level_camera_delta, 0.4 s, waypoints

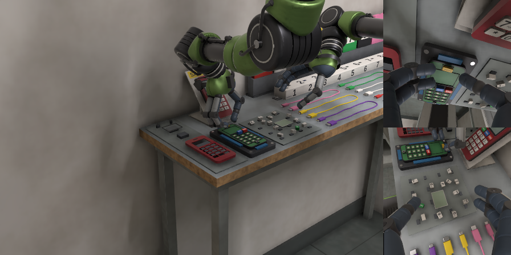R 262 452 1164, -70 69 -15, -37 -18 91, 85, tips 0 -51 146, 12 50 146, -12 50 146. L 83 509 1096, 17 97 -18, 68 1 73, 32, tips 0 25 130, 12 -24 131, -12 -24 131. Base. Camera 534, -1 42 91, 100 3 0

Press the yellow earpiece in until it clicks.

R500500500500500500501t500500500i500500501m500500501 L481489486520500519508t500504500i500496500m500496500 B500500500
